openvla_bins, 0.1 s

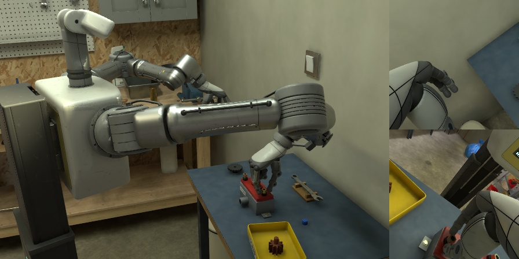R 213 183 1160, 4 92 38, -96 13 -23, 8, tips 16 33 134, 17 66 135, 7 48 70, -11 44 62. L 85 -54 1502, 3 93 37, -96 13 -24, 69, tips 12 -8 134, 25 -93 136, 7 -93 135, -11 -43 71. Base. Camera 692, -4 -93 -37

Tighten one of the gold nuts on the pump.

128 128 128 126 88 112 19 128 128 128 128 127 128 128 128 132 128 128 132 128 128 128 128 128 128 169 128 128 128 128 128 128 128 128 128 128 128 128 128 128 128
